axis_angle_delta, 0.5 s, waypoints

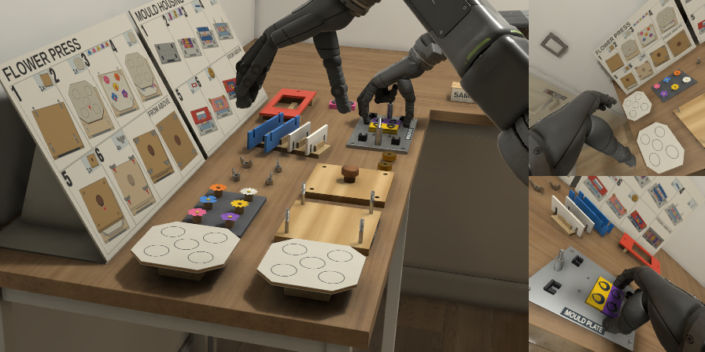R 440 -408 823, 0 1 -100, 100 -4 0, 67, tips 15 6 124, 24 87 125, 6 89 125, -10 41 64, -22 40 57. L 499 306 1059, 0 0 -100, -100 0 0, 96, tips 15 12 123, 21 -106 124, 4 -106 125, -13 -107 122, -28 -104 102. Base. Camera 317 1259 1340, 21 -91 -37, -97 -23 3

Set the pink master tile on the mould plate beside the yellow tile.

right position: 2.2 -2.5 5.9; rotation: 0.03 -0.03 1.00 1.0; gripper: 6.6; thumb: 0.0 0.1 0.0; index: 0.0 0.0 0.0; middle: 0.0 -0.2 0.0; ring: 0.0 -0.1 0.1; little: 0.1 0.0 0.2
left position: 0.0 0.0 0.0; rotation: -0.52 -0.85 0.08 0.1
